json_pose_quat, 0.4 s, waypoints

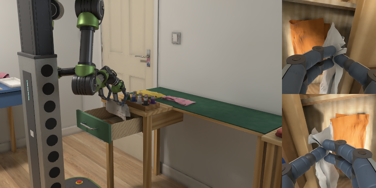R 362 -77 818, 21 0 -98, -98 2 -21, 0, tips 0 -13 142, 12 -1 144, -12 -2 144. L 360 94 818, 20 0 -98, 98 4 20, 0, tips 0 16 143, 12 2 144, -12 2 145. Base. Camera -707 -1579 1337, 61 75 -24, 77 -63 0
{"right": {"position": [0.362, -0.077, 0.818], "rotation": [0.075, -0.697, 0.710, -0.073], "gripper": 0.000, "thumb": [0.000, -0.013, 0.142], "index": [0.012, -0.001, 0.144], "middle": [-0.012, -0.002, 0.144]}, "left": {"position": [0.360, 0.094, 0.818], "rotation": [0.074, 0.690, 0.716, 0.071], "gripper": 0.000, "thumb": [0.000, 0.016, 0.143], "index": [0.012, 0.002, 0.144], "middle": [-0.012, 0.002, 0.145]}, "base": [0.000, 0.000, 0.000]}

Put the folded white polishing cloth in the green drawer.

{"right": {"position": [0.350, -0.077, 0.741], "rotation": [0.076, -0.696, 0.710, -0.073], "thumb": [0.000, 0.008, 0.131], "index": [0.012, -0.020, 0.133], "middle": [-0.012, -0.020, 0.132]}, "left": {"position": [0.348, 0.095, 0.740], "rotation": [0.076, 0.690, 0.716, 0.071], "thumb": [0.000, -0.009, 0.130], "index": [0.012, 0.020, 0.133], "middle": [-0.012, 0.022, 0.132]}}
